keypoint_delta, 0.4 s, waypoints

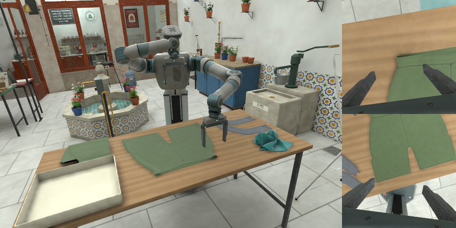R 10 334 1363, 0 100 0, -100 0 9, 128. L 215 631 1034, 0 100 0, -94 0 -34, 128. Base. Camera 728, -3 39 92, 100 7 0

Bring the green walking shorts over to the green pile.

R504520503460500508539499492 L499501501538500512463500486 B500500500
